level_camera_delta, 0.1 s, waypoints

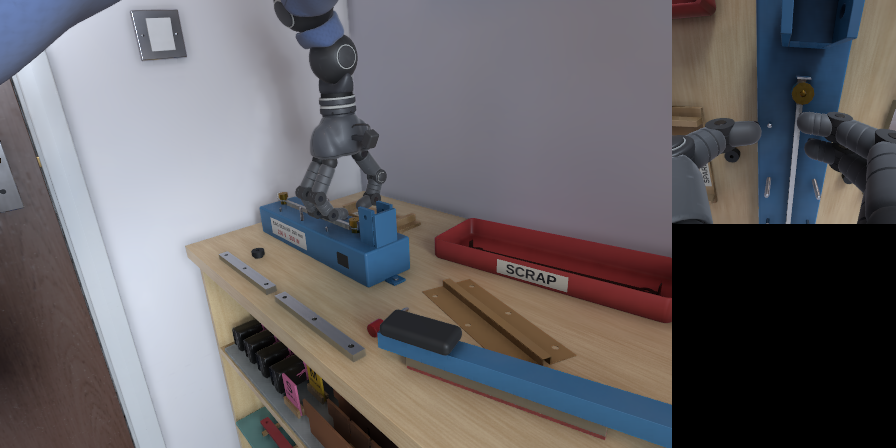R -4 261 747, 0 100 0, -82 0 -58, 38, tips 0 -34 159, 15 21 156, -15 32 160. Camera 339, -3 35 94, 100 10 0

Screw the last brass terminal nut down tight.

R491500497500501500501t500500500i500505501m500500500
